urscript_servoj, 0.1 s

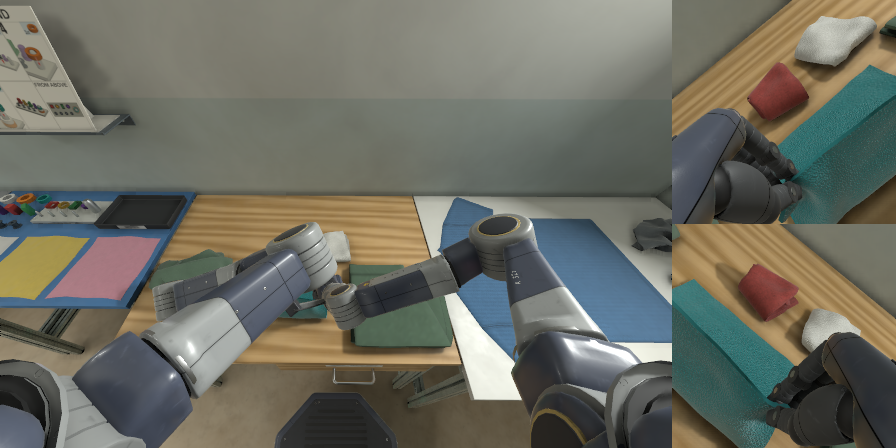R joints 13 69 -122 98 18 -60 110, 402 52 226, -2 16 -99, 97 22 1, 0, tips 15 40 125, 22 51 126, 3 50 125, -12 47 122, -28 49 109. L joints -29 71 128 104 -24 -83 -112, 413 246 227, -2 -16 -99, -97 26 -2, 0, tips 17 -41 124, 22 -52 126, 2 -47 125, -13 -47 122, -28 -49 109. Torso joints 688. Base. Head 0 49. Camera 112 0 887, 66 0 -75, 0 -100 0
servoj([0.2239, 1.1994, -2.1283, 1.7103, 0.3080, -1.0438, 1.9121]) # right
rq_move(255) # right
set_thumb([0.015, 0.040, 0.125]) # right
set_index([0.022, 0.051, 0.126]) # right
set_middle([0.003, 0.050, 0.125]) # right
set_ring([-0.012, 0.047, 0.122]) # right
set_little([-0.028, 0.049, 0.109]) # right
servoj([-0.5145, 1.2384, 2.2253, 1.8154, -0.4139, -1.4423, -1.9633]) # left
rq_move(255) # left
set_thumb([0.017, -0.041, 0.124]) # left
set_index([0.022, -0.052, 0.126]) # left
set_middle([0.002, -0.047, 0.125]) # left
set_ring([-0.013, -0.047, 0.122]) # left
set_little([-0.028, -0.049, 0.109]) # left
set_torso([0.688])
set_base([0.000, 0.000, 0.0000])
set_head([0.0017, 0.8516])

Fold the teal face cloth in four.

servoj([0.2174, 1.2493, -2.1096, 1.6500, 0.4513, -0.9541, 1.8498]) # right
set_thumb([0.020, 0.077, 0.105]) # right
set_index([0.018, 0.029, 0.115]) # right
set_middle([0.005, 0.041, 0.120]) # right
servoj([-0.5225, 1.2680, 2.1764, 1.7544, -0.5187, -1.3586, -1.8586]) # left
set_thumb([0.020, -0.075, 0.105]) # left
set_index([0.018, -0.028, 0.114]) # left
set_middle([0.005, -0.037, 0.120]) # left
set_ring([-0.013, -0.048, 0.122]) # left
set_base([0.000, 0.000, -0.0002])
set_head([0.0006, 0.8517])
